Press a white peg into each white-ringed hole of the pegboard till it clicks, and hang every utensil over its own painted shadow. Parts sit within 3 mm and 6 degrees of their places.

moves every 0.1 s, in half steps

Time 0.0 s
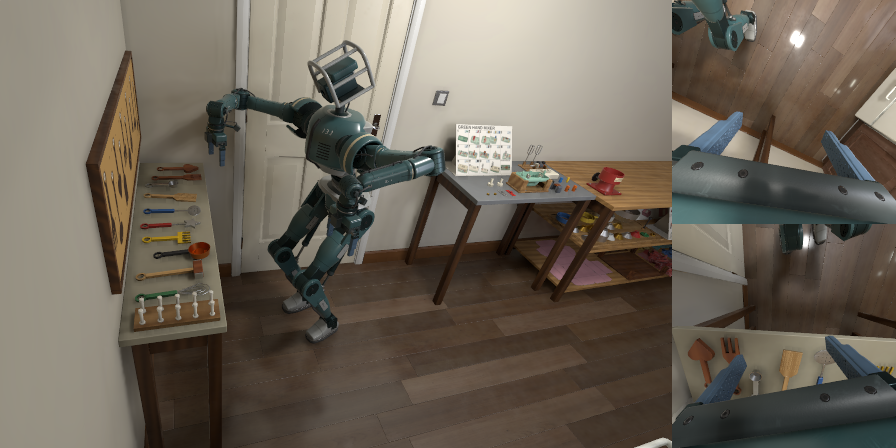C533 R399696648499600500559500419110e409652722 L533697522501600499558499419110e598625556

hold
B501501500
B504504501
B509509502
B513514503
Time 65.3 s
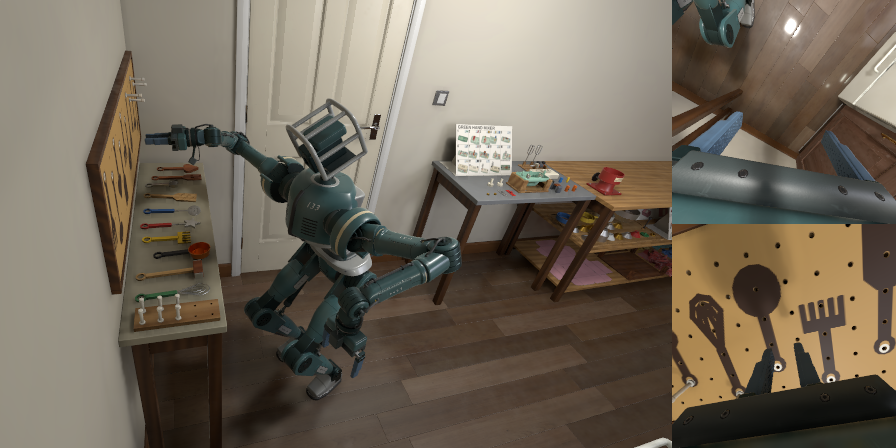C533 R358653576405510472528500404028e416678660 L537728431501600499565499424110e599656471

R540560387511504467500
R542560391509504465500
R546564390509502465500
R549564392509502465500e476432386
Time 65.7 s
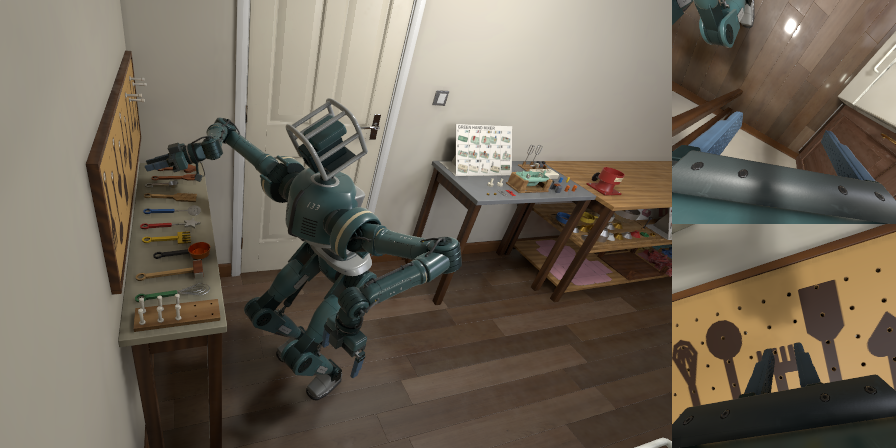C533 R367666552409535476526500403028e407659639 L537728431501600499565499424110e599656471

R551564391509500465500e484444383
R553564393509500465500e489460382
R555564392509500465500e493474381
R557562394509498465500e498486382
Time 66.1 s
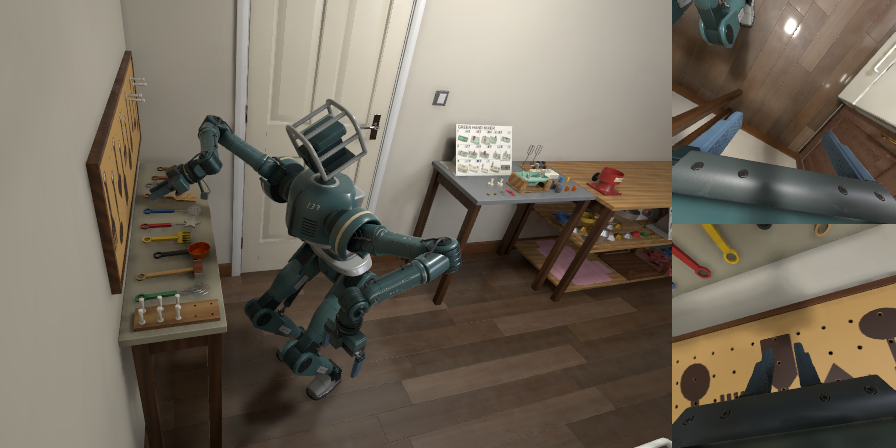C533 R378679530421558480525500403028e405649614 L537728431501600499565499424110e599656471

R559560393509498467500e502496383
R559558393509496467500e508506384
R561556391509496465500e515514386
R563554391507496466500e522522389
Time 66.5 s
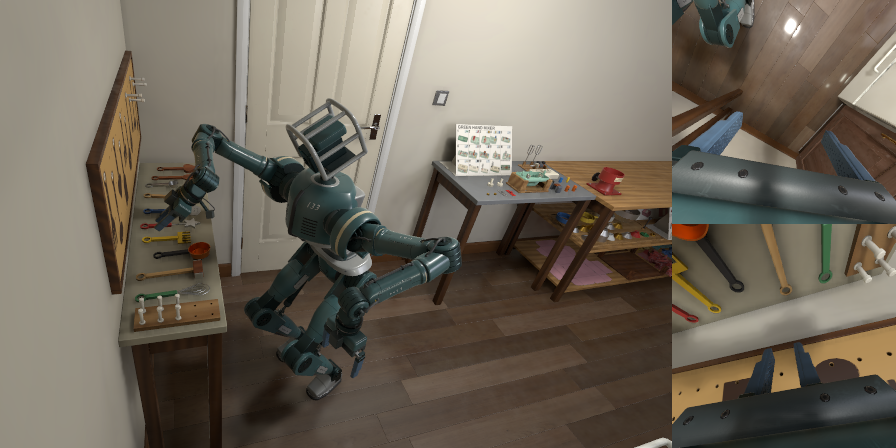C533 R390692507438576484527501404028e407650589 L537728431501600499565499424110e599656471

R565552392507496466500e530528389
R565552392509494465500e538536390
R564554395509494467500e546544390
R559558400510494469500e554552397
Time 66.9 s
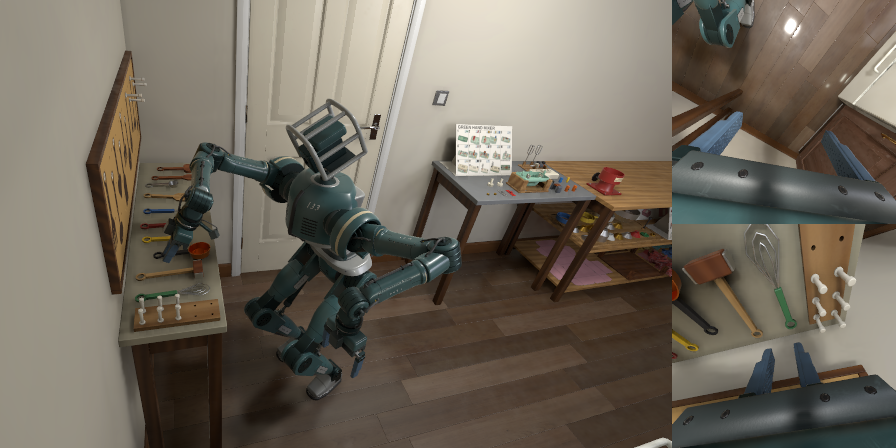C533 R402702487456589487529500404028e415657565 L537728431501600499565499424110e599656471

R550562416508494472500e555552411
R539562434506496478500
R522554461501498487500
R508540482501498496500
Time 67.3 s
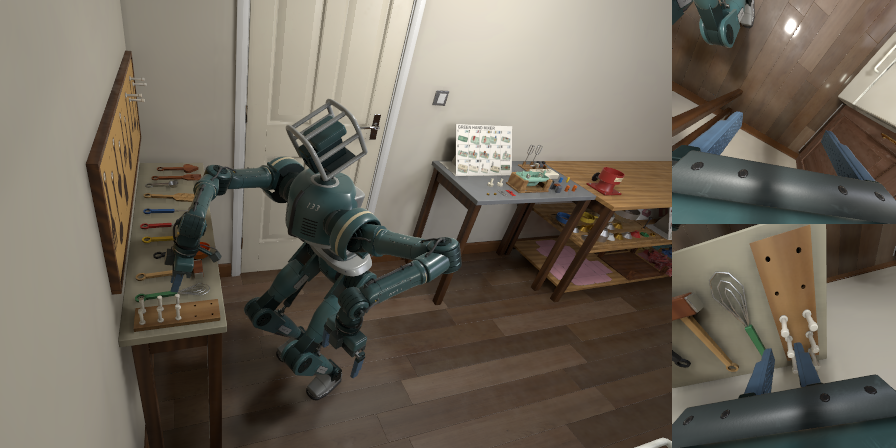C533 R413716470475596492532500405028e425667550 L537728431501600499565499424110e599656471

R501522494
R500508498
hold
hold
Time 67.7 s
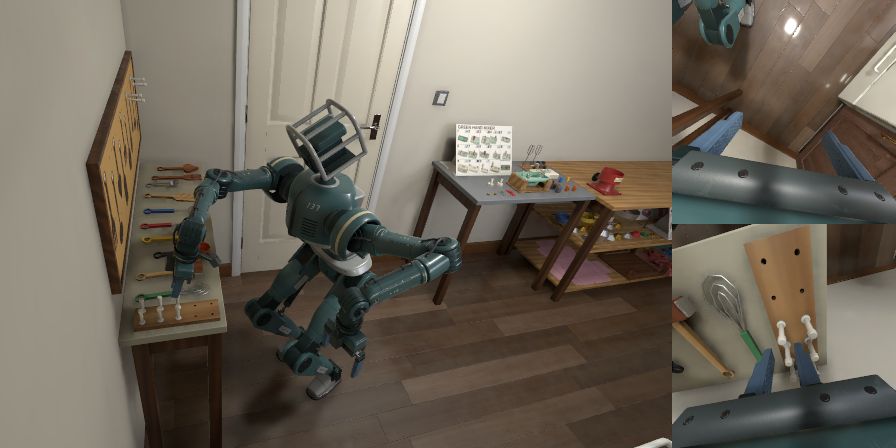C533 R413719470475596492533501405028e425669549 L537728431501600499565499424110e599656471

hold
hold
R500512500500500498500
R500526500
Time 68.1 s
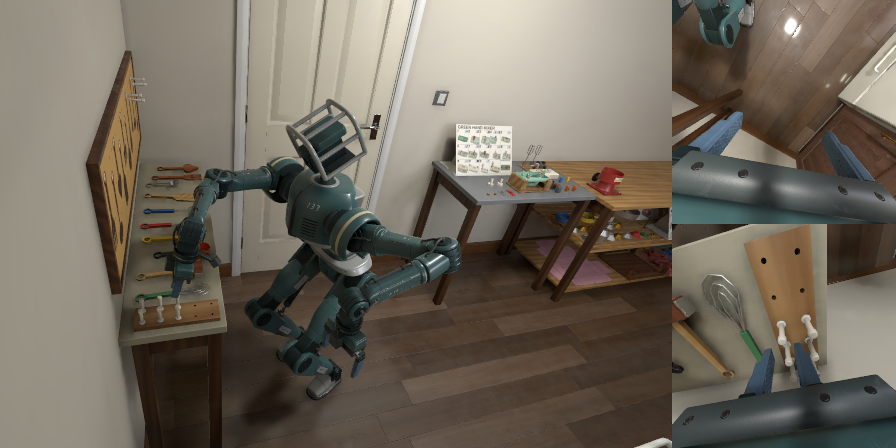C533 R413719470475597492533500405028e425669549 L537728431501600499565499424110e599656471

R500540500
R500546500
R500542500
R500534500
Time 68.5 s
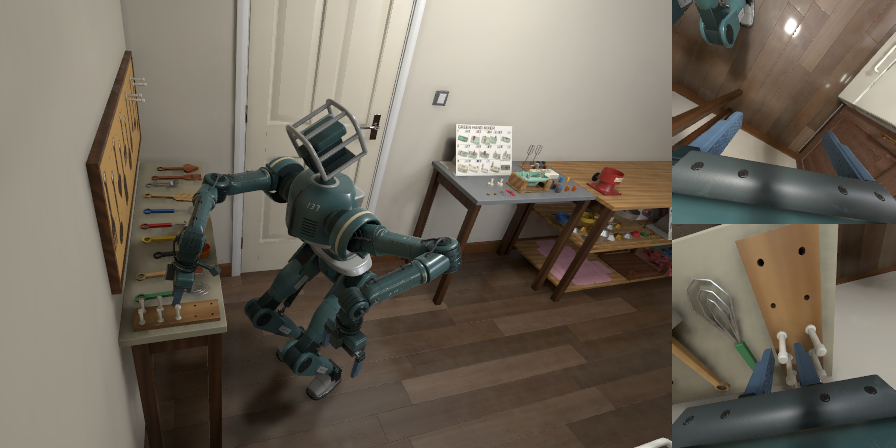C533 R413728470476597492533500405028e423674549 L537728431501600499565499424110e599656471

R500518500
hold
hold
hold
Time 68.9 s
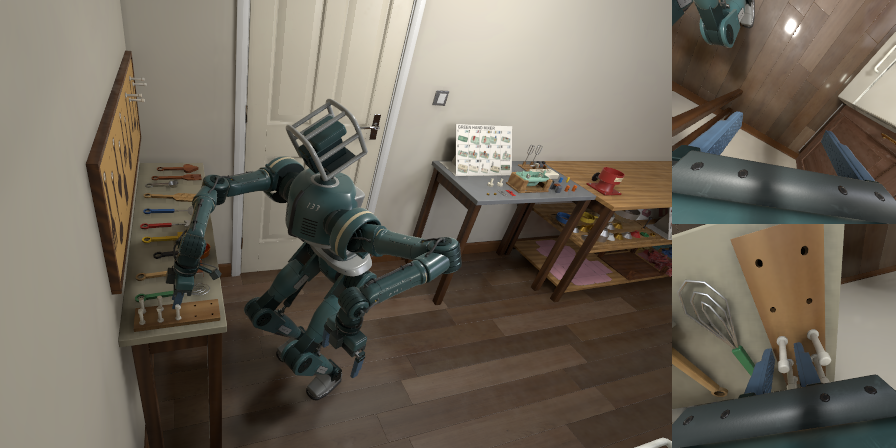C533 R413731470476597492533500405028e423675549 L537728431501600499565499424110e599656471

hold
R498500500500500500472
hold
hold
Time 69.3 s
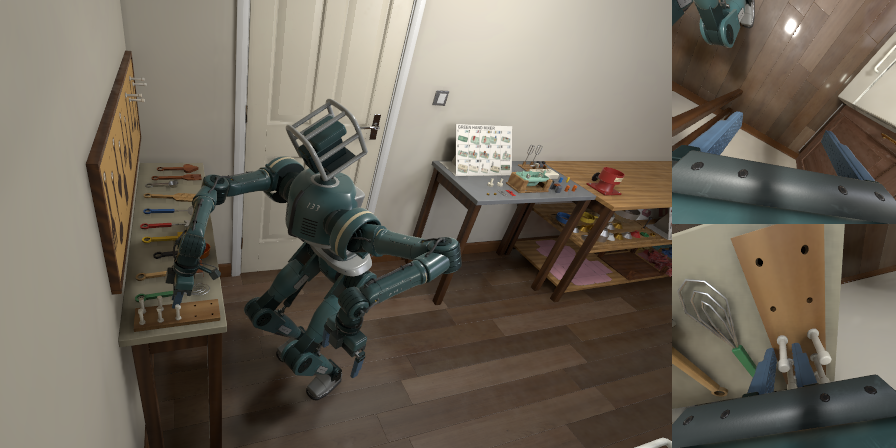C533 R413731470476597492533500406019e423675549 L537728431501600499565499424110e599656471

hold
hold
hold
hold
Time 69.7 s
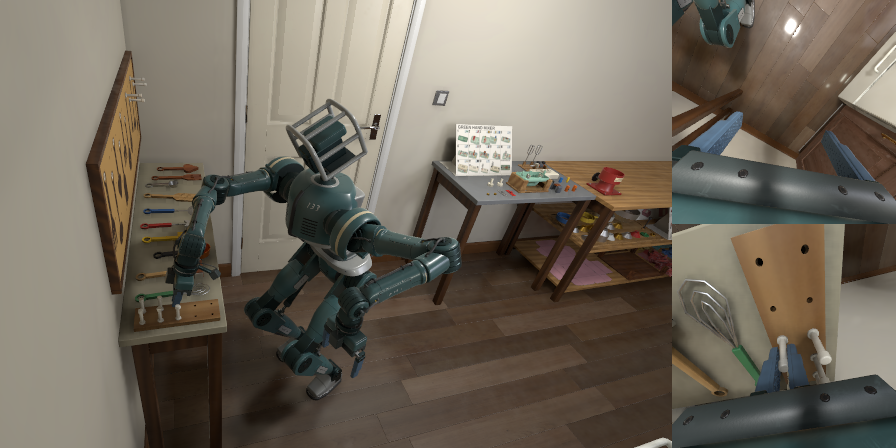C533 R413731470476597492533500405011e423675549 L537728431501600499565499424110e599656471

hold
R500488500
R500476500
R500462502498500500500e500474502
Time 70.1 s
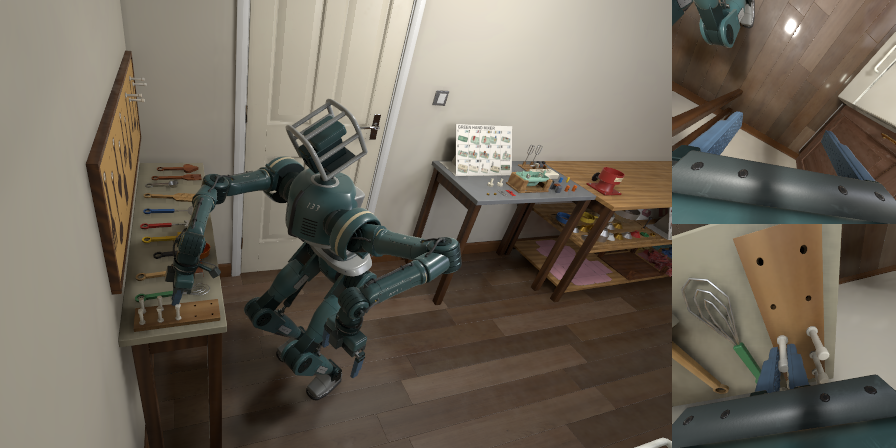C533 R413729470476597492533500405011e423674549 L537728431501600499565499424110e599656471

R495456507498500502500
R483442526496500511500
R469432547494500520500
R456426573492500528500
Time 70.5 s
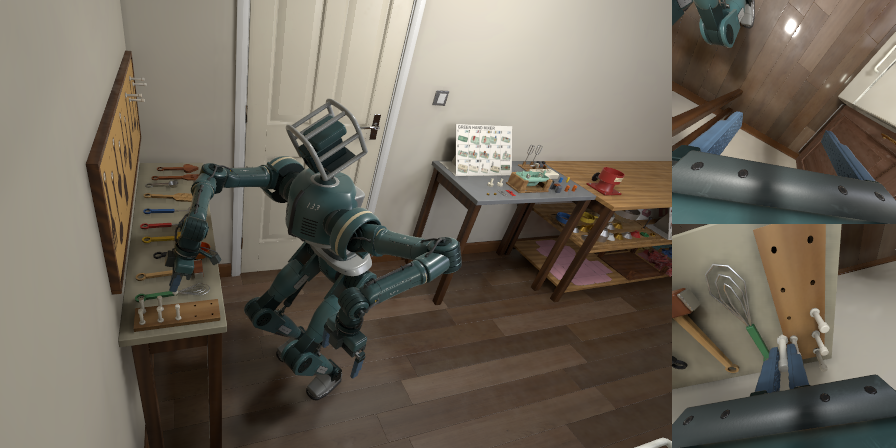C533 R410716475468594489533500406011e419666556 L537728431501600499565499424110e599656471

R445430589489500533500e447436599
R439436599489500535500
R438438603489500535500
R440440605489500535500
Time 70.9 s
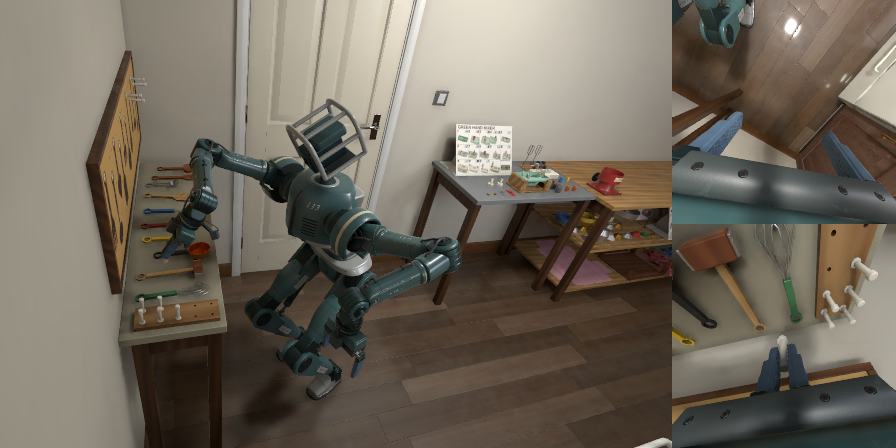C533 R399704492449584482533500406011e408655578 L537728431501600499565499424110e599656471

R440438605487502537500e477468615
R442434604487502537500e485472615
R444432604489500537500e492482616
R448430603489500537500e496494617
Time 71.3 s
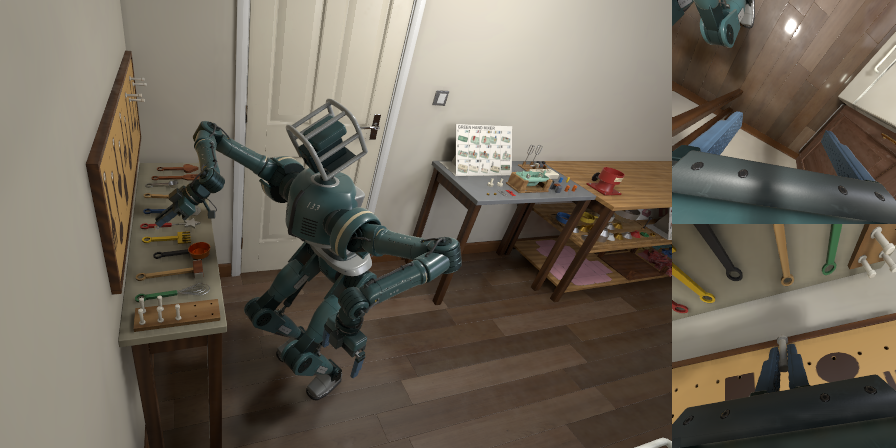C533 R386689516427563474533500406011e405649602 L537728431501600499565499424110e599656471

R450428602487500537500e502504618
R454424602487502537500
R456422603487502537500
R461422604487502537500
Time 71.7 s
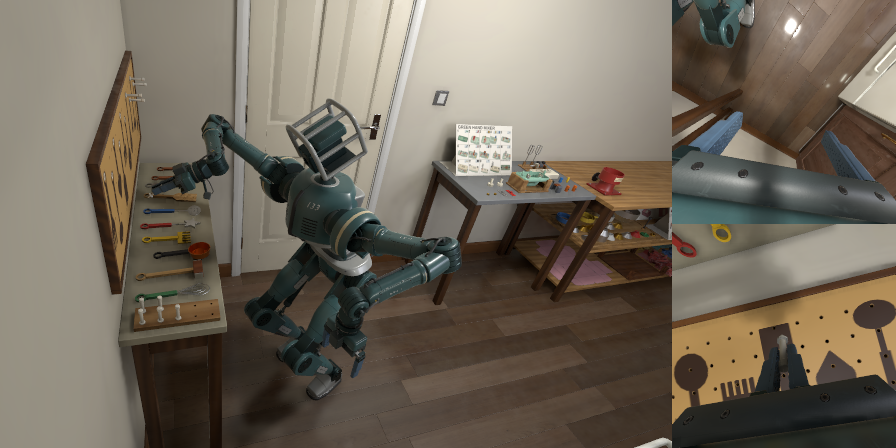C533 R376673538413539469533500406011e406652628 L537728431501600499565499424110e599656471

R465422605487500537500
R471422604487500537500
R473420606485502538500
R474420608485502538500
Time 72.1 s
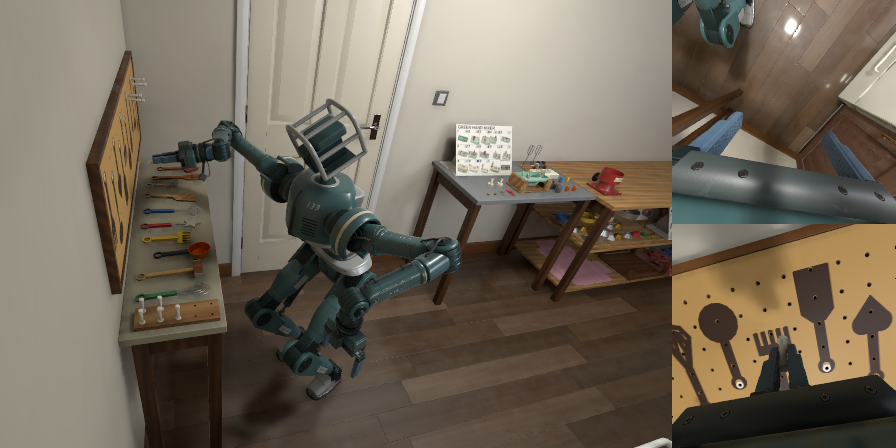C533 R370656560406511467533500406011e411667651 L537728431501600499565499424110e599656471

R474422608487500537500
R470424600487500537500
R466430589487502535500
R459446566491502526500
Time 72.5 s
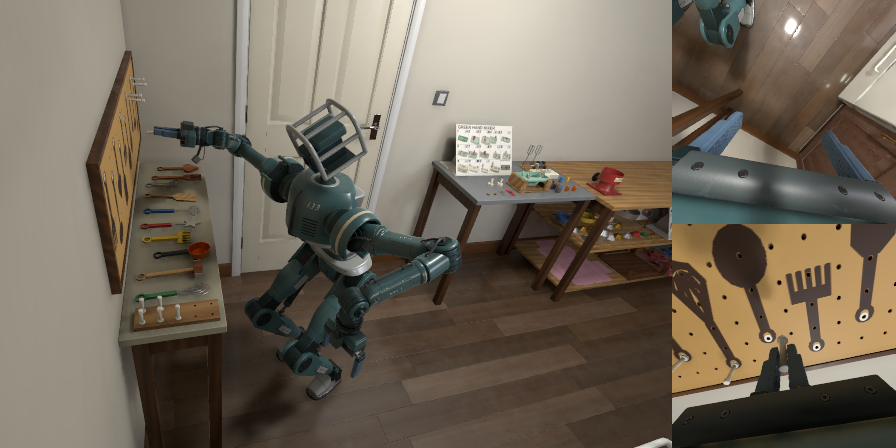C533 R364641582407483468532500405011e421685665 L537728431501600499565499424110e599656471

R453462540494500518500
R454480514
R460492496
R478500492
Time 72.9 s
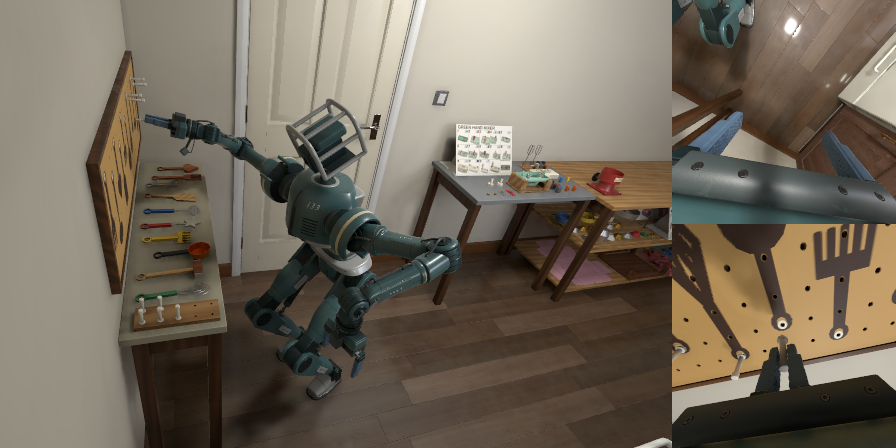C533 R355636586408475469532500405011e422687666 L537728431501600499565499424110e599656471

R493500497
R500500500
hold
R498500498500500502500
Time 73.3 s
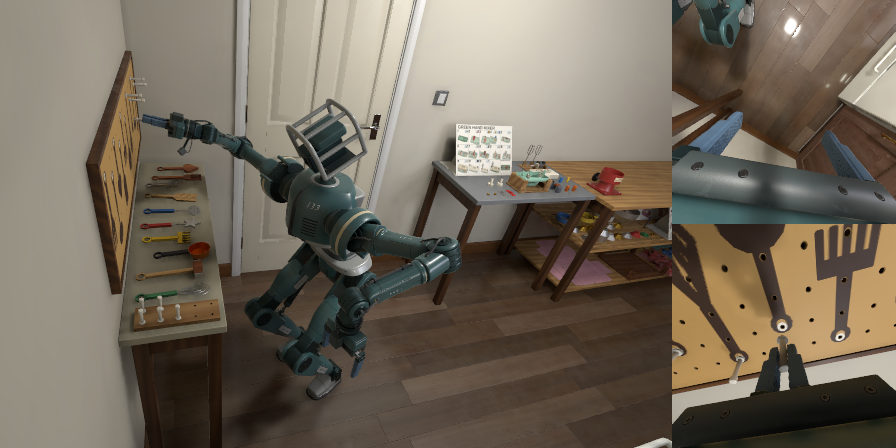C533 R354636586408475469532500405011e422687666 L537728431501600499565499424110e599656471

R489500494
R477502488500500502500
R475500487500500502500
R480500492
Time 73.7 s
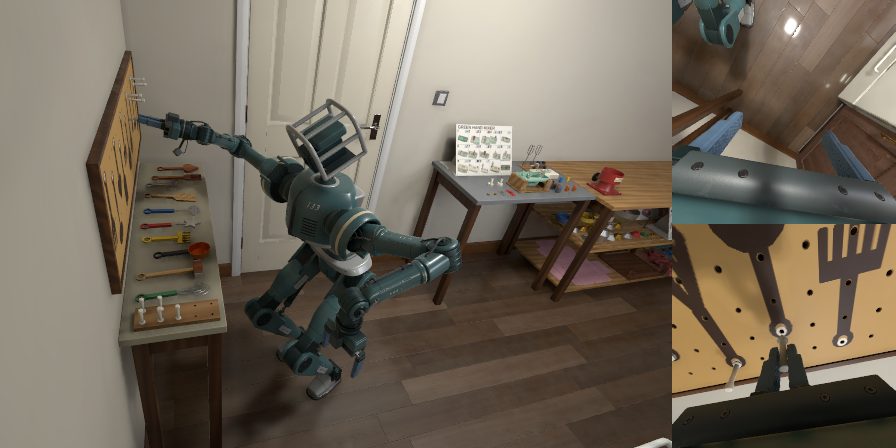C533 R350636584409474469532501405011e420685665 L537728431501600499565499424110e599656471

R485500495
R489500496
R491500496
R491500498
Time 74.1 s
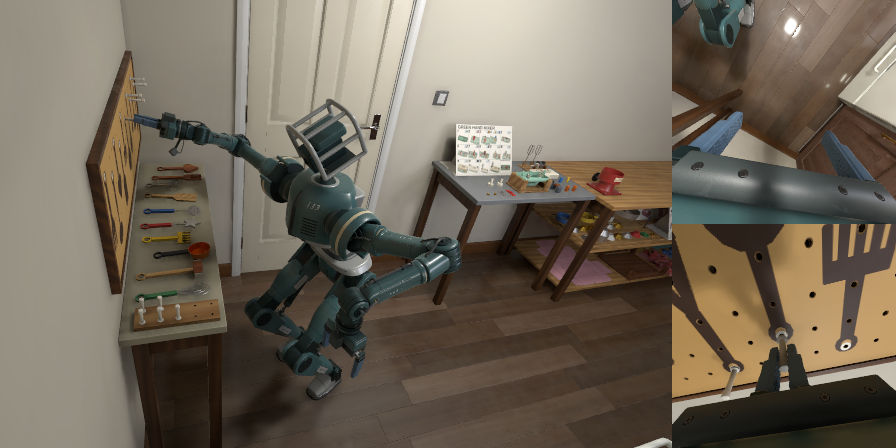C533 R347635583409473469532501405011e419684664 L537728431501600499565499424110e599656471

hold
R494500499
hold
hold
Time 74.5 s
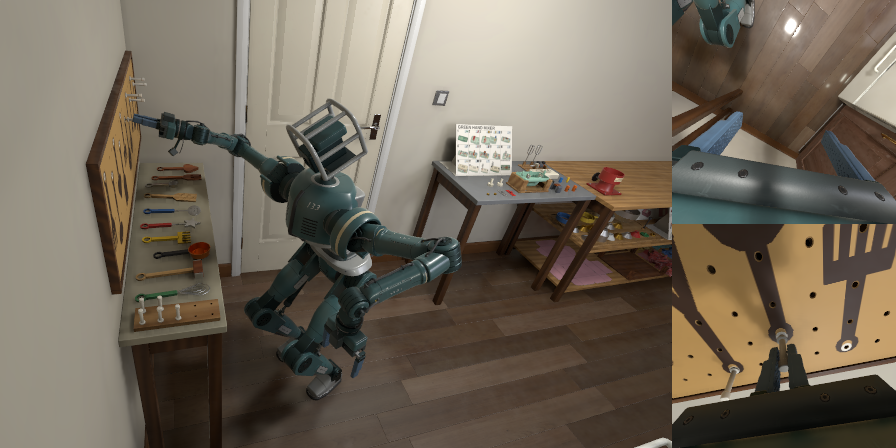C533 R347635583409473469532501405011e419684664 L537728431501600499565499424110e599656471

R487502497
R476504493
R469504490
R465506489
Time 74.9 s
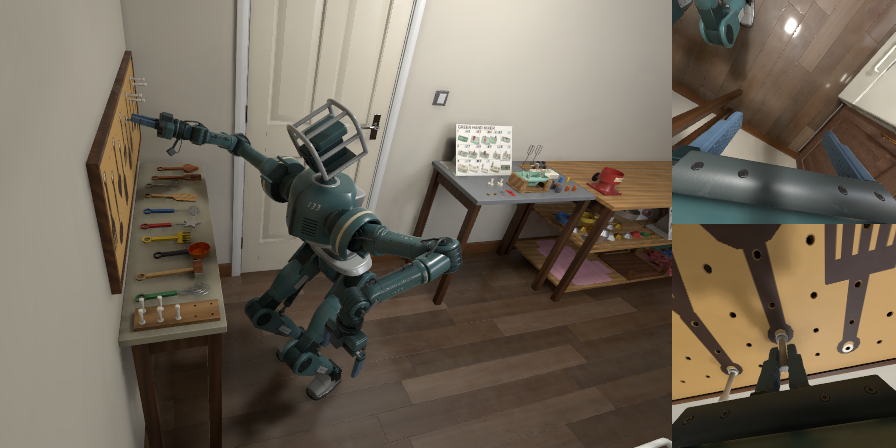C533 R345635582409473469532501405011e419683663 L538728431500600499565499424110e599656471

R463506489
R461508490
R467508491
R476508495
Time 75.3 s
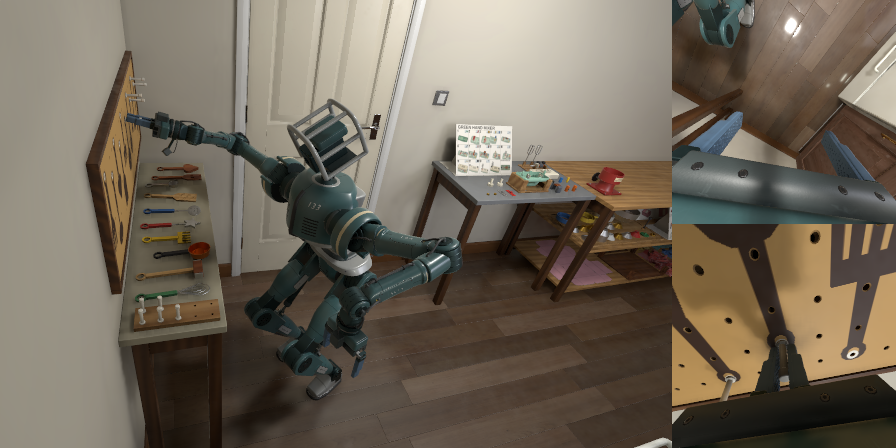C533 R342635582409472469532501405011e418681662 L538728431500600499565499424110e599656471

R489506498
R503502504
R505502503
hold
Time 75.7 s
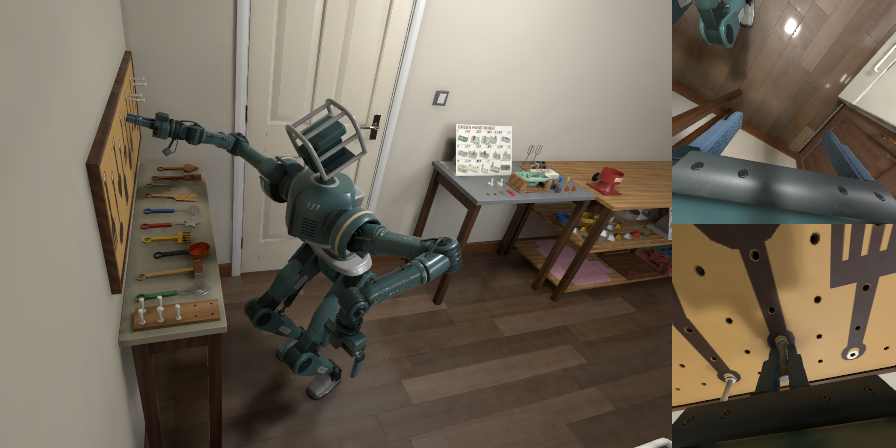C533 R342635582409473469532501405011e418682662 L537728431501600499565499424110e599656471

R504500501
hold
R504500501500500500517
R502500502
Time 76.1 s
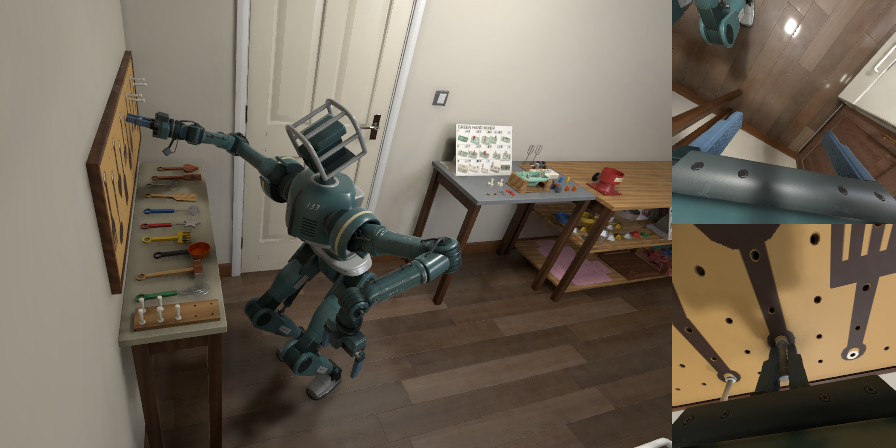C533 R342635582409473469532501405012e418682662 L537728431501600499565499424110e599656471

R500502500
hold
R498500498
hold
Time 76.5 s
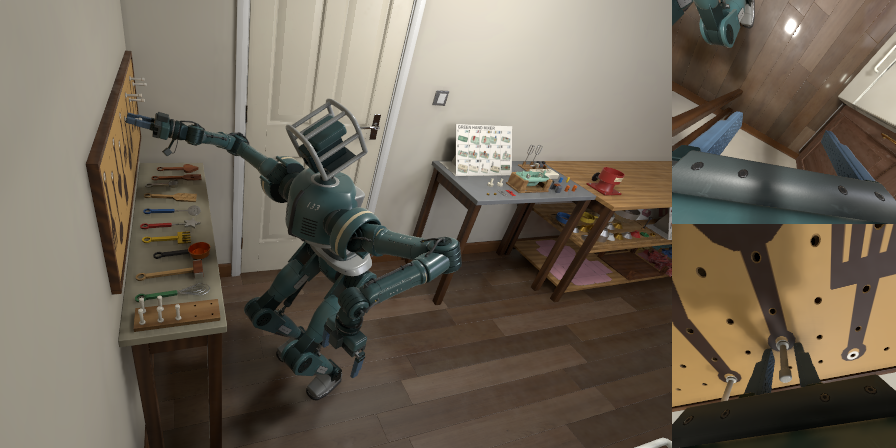C533 R342635582409473469532501405028e418682662 L537728431501600499565499424110e599656471

hold
R500500500
hold
hold
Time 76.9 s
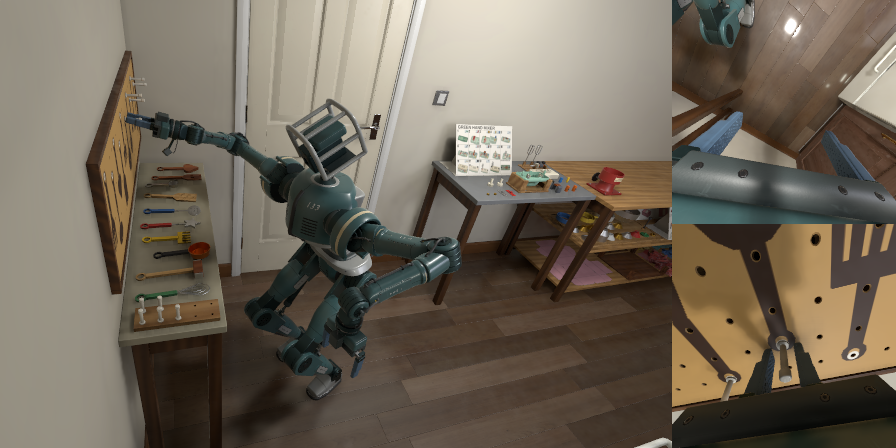C533 R342635582409473469532501405028e418682662 L537728431501600499565499424110e599656471

R511510504
R522522508
R537538513500500498500
R548550512501500496500
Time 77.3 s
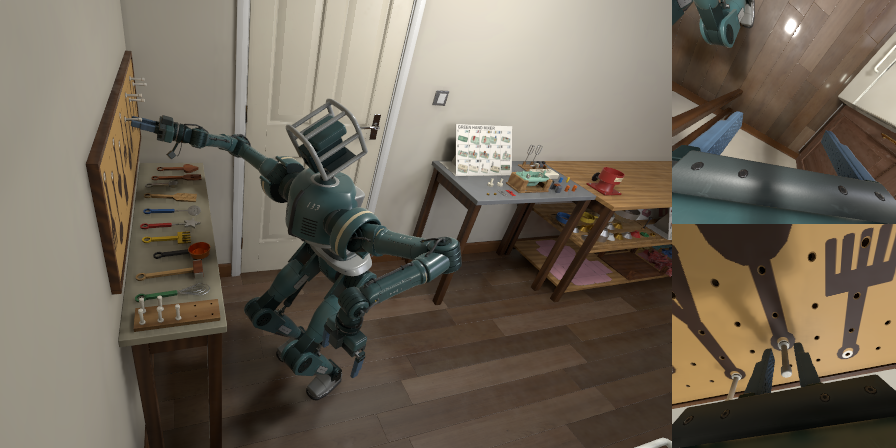C533 R347640583409474469532501405028e420685665 L537728431501600499565499424110e599656471

R549554500506500489500
R542552477508498480500
R533552444510498471500
R530552418511498467500
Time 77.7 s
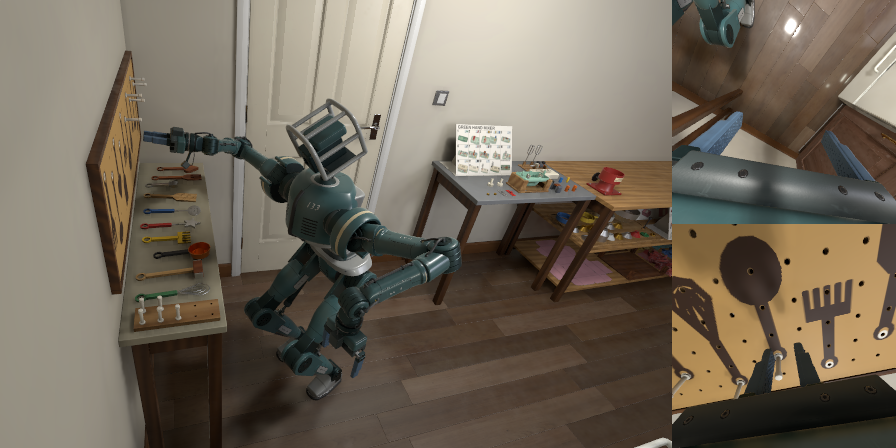C533 R356651579407487467533501406028e421686665 L537728431501600499565499424110e599656471

R532556399515498462500
R537560394516498458500e444414420
R544564399516500458500e453410412
R552566405516502458500e461416404
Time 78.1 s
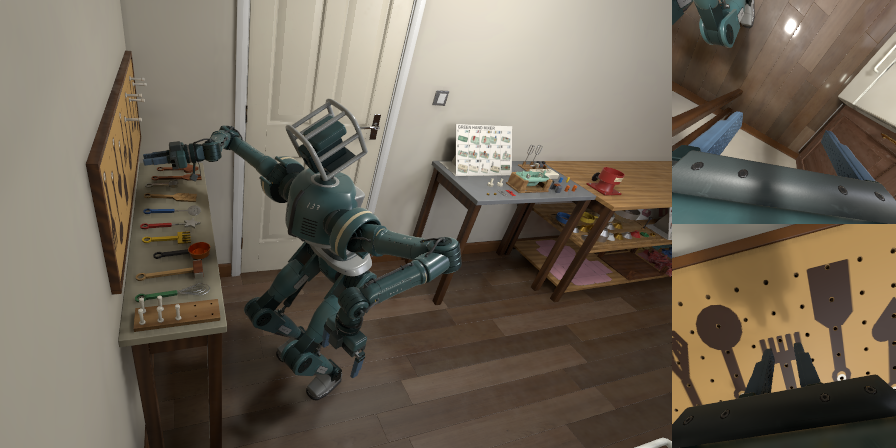C533 R363663557408517466535501406028e410669649 L537728431501600499565499424110e599656471

R556570405515502456500e468426394
R554568405516502458500e475438389
R548558416513502463500e482452397
R540548430510502469500
